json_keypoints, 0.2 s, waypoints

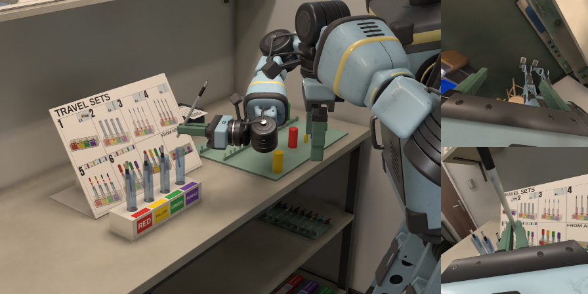R 568 -122 217, 99 -14 -1, -14 -99 0, 7. L 280 324 381, 0 0 -100, 0 -100 0, 110. Base. Camera 385 1348 807, 5 -92 -40, -100 -6 1
{"right": {"points": [449.1, -105.3, 218.2, 569.8, -108.5, 216.9, 566.0, -135.3, 216.8]}, "left": {"points": [279.9, 324.1, 501.2, 280.0, 259.2, 381.1, 279.9, 389.2, 381.3]}, "base": [0.0, 0.0, 0.000]}

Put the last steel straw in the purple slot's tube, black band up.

{"right": {"points": [437.8, -132.1, 229.3, 558.1, -133.3, 218.4, 554.8, -159.7, 217.5]}, "left": {"points": [279.9, 323.8, 501.1, 279.9, 259.0, 381.0, 279.9, 389.0, 381.2]}}
